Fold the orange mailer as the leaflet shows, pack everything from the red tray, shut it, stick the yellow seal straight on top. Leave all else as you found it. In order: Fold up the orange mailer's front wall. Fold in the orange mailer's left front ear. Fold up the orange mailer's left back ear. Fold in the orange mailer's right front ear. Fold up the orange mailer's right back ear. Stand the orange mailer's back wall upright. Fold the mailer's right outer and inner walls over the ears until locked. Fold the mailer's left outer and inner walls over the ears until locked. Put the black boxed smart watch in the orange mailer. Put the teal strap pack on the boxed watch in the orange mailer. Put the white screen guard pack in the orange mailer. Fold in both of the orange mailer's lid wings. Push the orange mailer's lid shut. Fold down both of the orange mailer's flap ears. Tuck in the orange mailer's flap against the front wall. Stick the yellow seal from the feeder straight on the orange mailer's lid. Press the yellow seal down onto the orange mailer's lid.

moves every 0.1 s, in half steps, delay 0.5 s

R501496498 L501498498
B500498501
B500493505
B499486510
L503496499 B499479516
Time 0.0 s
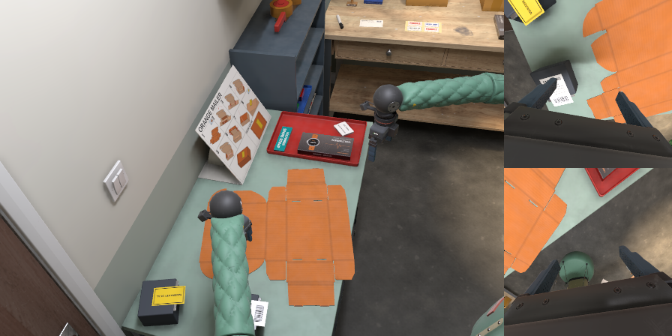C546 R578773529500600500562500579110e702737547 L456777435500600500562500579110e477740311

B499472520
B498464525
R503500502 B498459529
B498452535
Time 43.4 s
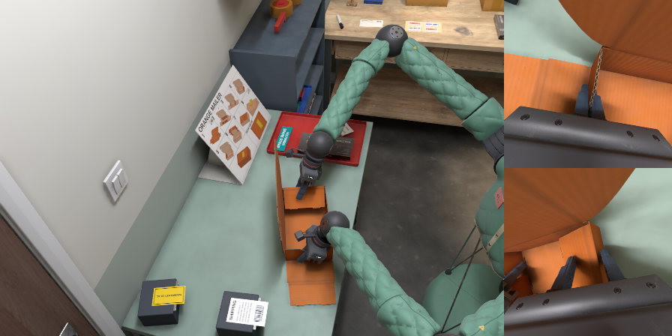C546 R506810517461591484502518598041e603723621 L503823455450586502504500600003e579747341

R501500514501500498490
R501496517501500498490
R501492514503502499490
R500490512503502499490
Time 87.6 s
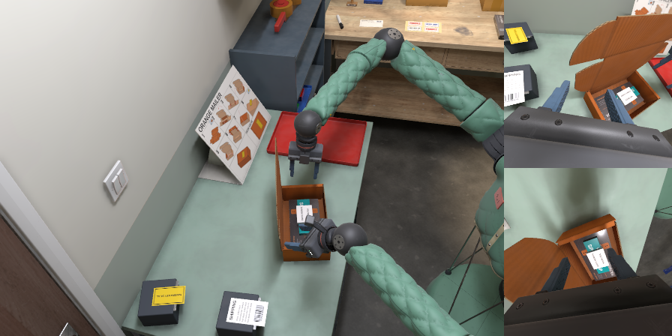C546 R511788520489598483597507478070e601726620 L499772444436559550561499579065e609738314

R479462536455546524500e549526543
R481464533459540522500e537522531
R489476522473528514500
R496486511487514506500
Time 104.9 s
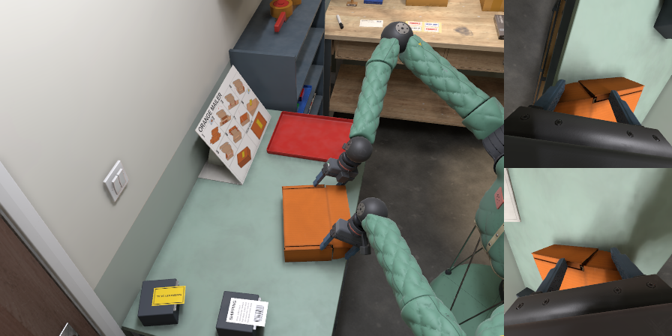C546 R532811524453588504588547511081e611726630 L531811453453588497412453513082e587742334

R502498497501504505500 L502498501498496503500
R502500497504504509500 L500500500498496508500
R501500494493498508500 L501500505508502507500
R502500489483494501500 L502500508517506503500
R500498496496502500500 L502498504504498500500
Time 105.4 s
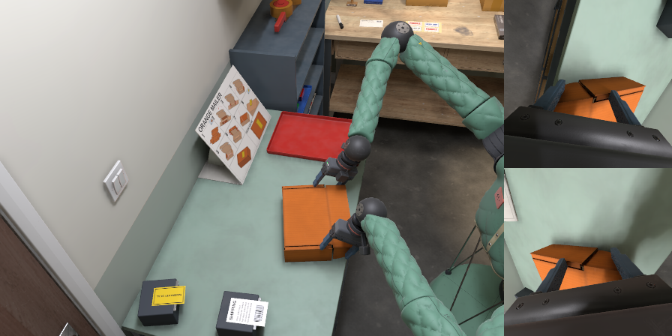C546 R532811524453588503588546511082e611726630 L531811453453588498412454513082e587742334

R501498503516512500500 L502498497486488501500e479480536
R501496503516512500500 L500498496486488501500
R503498499
R502500497498504503500e491500495 L501500503502498504500
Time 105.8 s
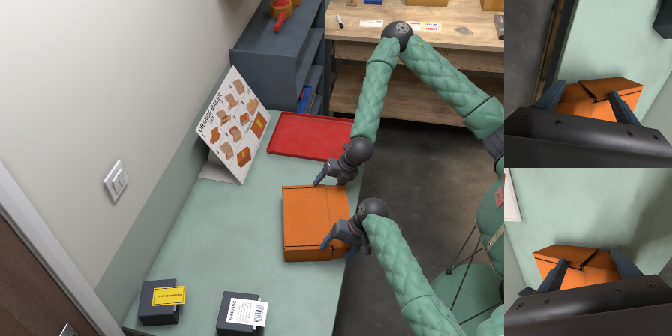C546 R532811523450586501586550511081e613728633 L531811453450587500414450513081e588744332

R500500496493500508500 L500500504506500506500
R501500491485494505500 L500500507515506506500
R500500488480492502500 L501500510520508502500
R500500496495502501500 L501500503504500500500
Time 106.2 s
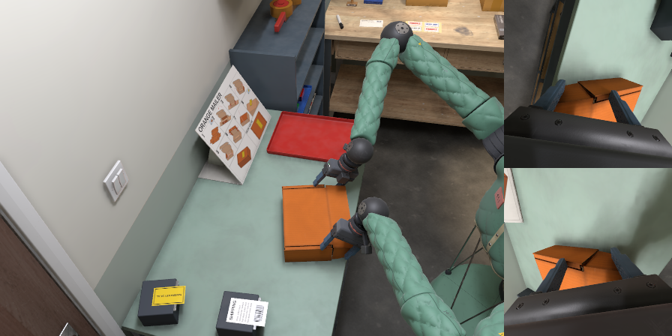C546 R532811524450586508586549511082e610725629 L531811453450586494414451513082e586741336

R501498503515512502500 L502498497486488501500
R501498503516512500500 L500498496486488501500
hold
R502500497498502503500 L502500501502496504500
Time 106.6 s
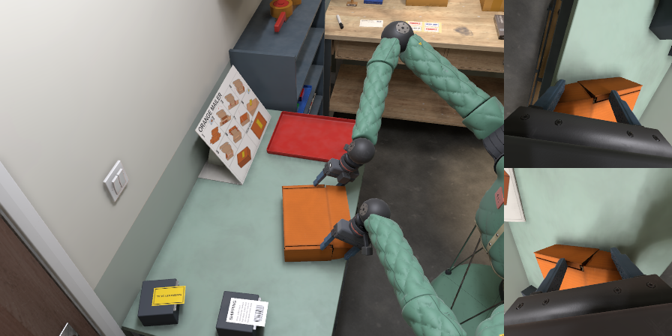C546 R532811524447585503585552511082e611727631 L531811453447585498416448513081e587742333

R501500494493500508500 L501500503505500508500
R501500491484494507500e508522518 L500500507513506505500
R502500489482490503500 L500500512520510502500
R502500497497500501500 L501500505504500500500
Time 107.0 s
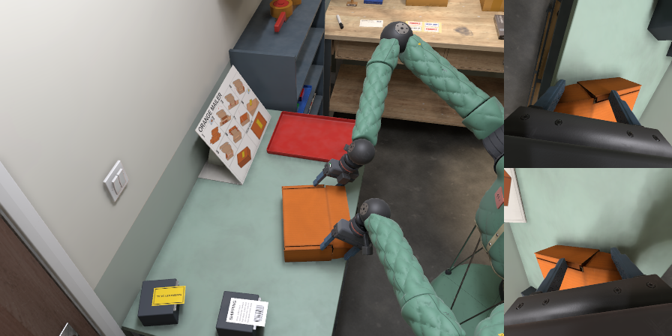C546 R531811524447584508585552511081e610725629 L531811453447584494416448513081e586741335

R502498501514512499500 L502498497486488501500
R501498503514514499500 L500498496486486501500
R501498498505508503500 L501498498496492502500
R502502497499504509500 L501502503502496508500e492502509
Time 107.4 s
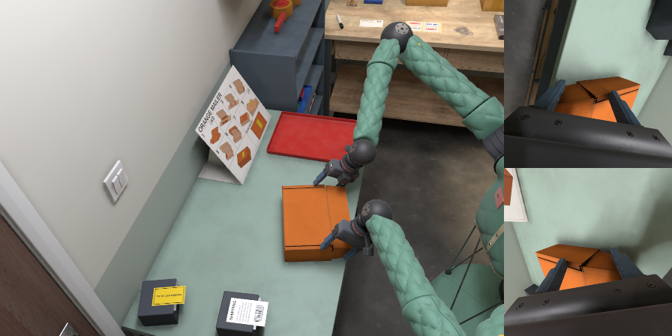C546 R531812524444583503583555510081e611727631 L531812453444583498418445513082e587743333

R498502496498502515500 L498502503501498514500
R498502496497502512500 L498502503500498512500
hold
hold
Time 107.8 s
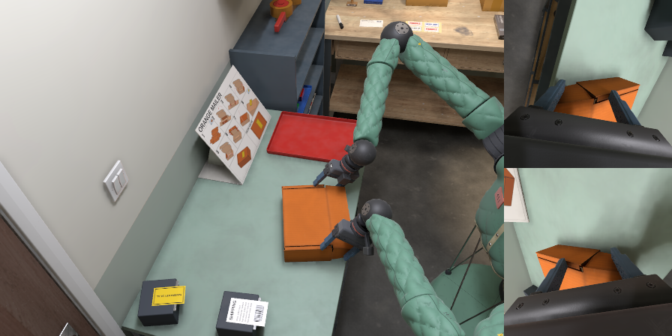C546 R531812524444583508583555511081e610725629 L531812453444583493417445513081e586742335

hold
R498504496500504512500 L496502502502498513500
R493506496502504524500 L492506505502496524500
R491508495500502528500e479520492 L491508504501496529500
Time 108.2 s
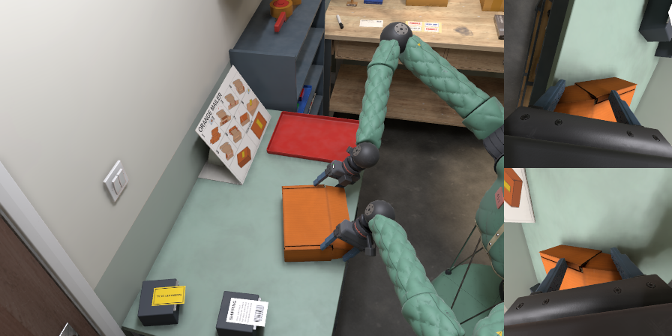C546 R531812524439578508579561511081e610726629 L530812453438578493421439513081e585742336

R489506496498502527500e481520493 L490506506502498527500
R490506497498502522500 L491506504504498521500
R493504496499502518500 L492504502502498515500
R498498503498502515500 L499498495502498513500
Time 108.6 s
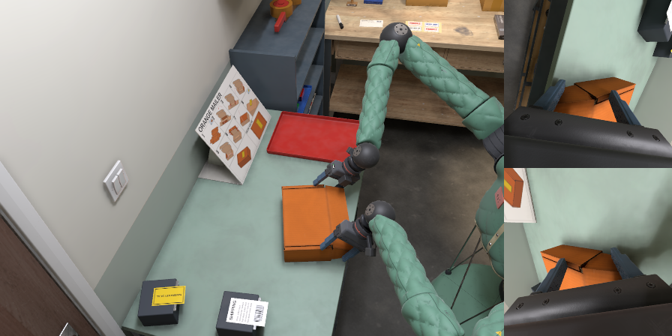C546 R530812524436577509577563510081e609727629 L530812453436576493424437513081e585742336

R503494514497504512500 L504494486503496511500
R505492515 L505492484502496508500
R504492509 L503492490
L503494495
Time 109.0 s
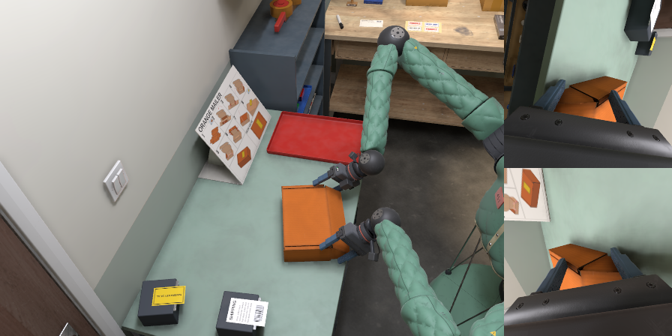C546 R528814524424564509564576511081e607730629 L527814453423564493436424513081e584745336

L502498497
hold
hold
R501478503495502476500e510512515 L511480497504500481482e511484493
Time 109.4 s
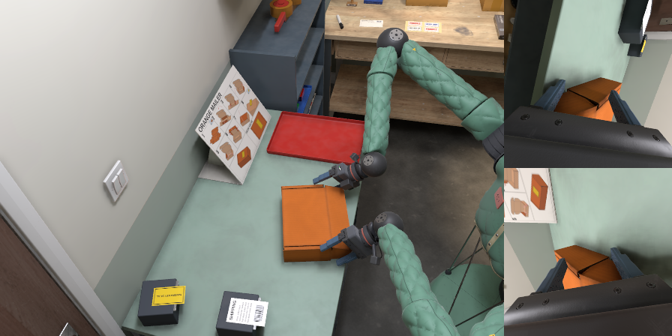C546 R528813526419558510558581510081e609733632 L527813451418557492442419511081e585746335

R500456504488502451503e519526527 L519464495509498461463e525472482
R499442502484504437500e506540525 L525450496511498451500e527472479
R497442498483504434504e482550508 L527452498513498447460e524478484
R481452477486502434500e451536473 L528452512512498449471
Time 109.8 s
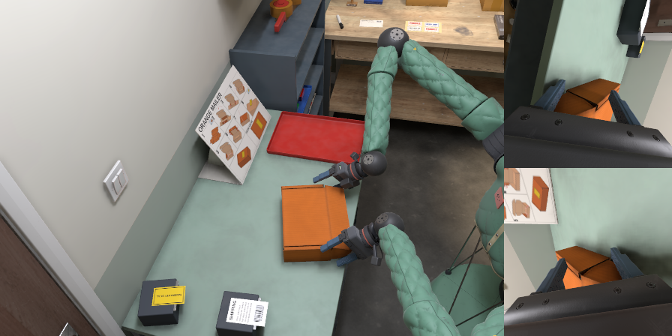C546 R528813527419557510558581509081e609733632 L527813450418557492442419511081e585746334

R465468449490502438505e420510431 L532456533512498453482
R452480425496500444500e400494398 L529468557508500467500
R445490416498500452504e399498388 L523486572504500486494
R445494416498500457500e403504382 L522496581501500498500
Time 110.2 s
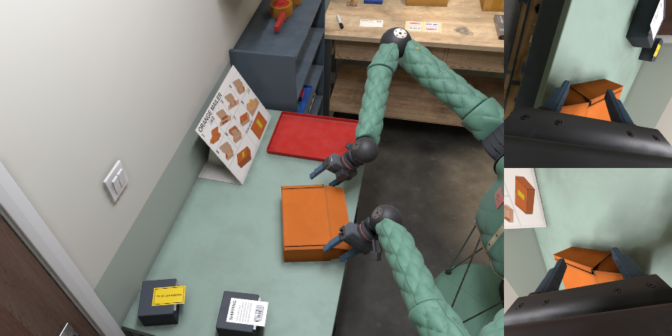C546 R528806527438578507579562503084e612737636 L531807449433574494426433507054e589741331

R446494419499500460505 L520496584501500503495
R445492416499500460500 L519496586
R445496416501500459500 L518498583501500503495
R455516427500500465500 L521506578501500505500e460494574
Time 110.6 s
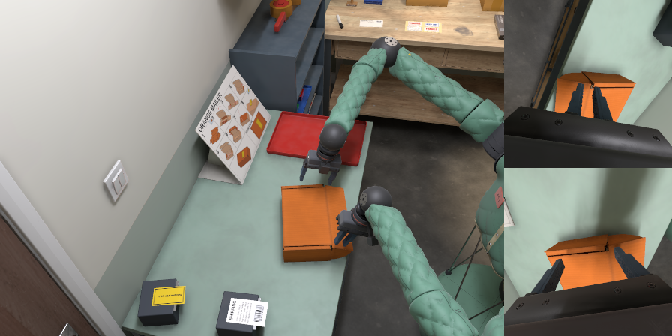C546 R519799516483599501599517499097e594739620 L537799458461592500408461502012e586735338

R470546445499500474500 L524514570e465498570
R491556472499500486500 L520526552e469514552
R510544492500500496500 L513540524e477526526
R516524500 L509540505
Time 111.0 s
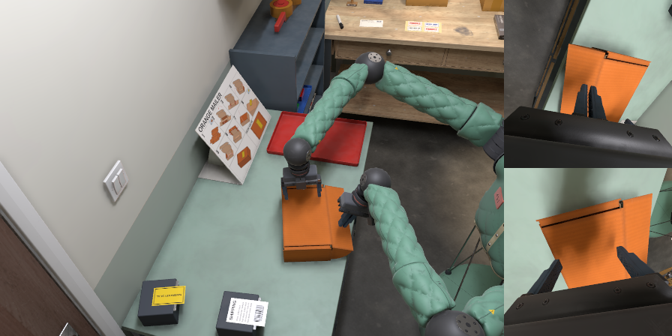C546 R509798501510599500599490498102e581740602 L540799473460592500408460502004e580732350

R514512499 L503530499
R507504500 L497526498
L488532500
L483534501
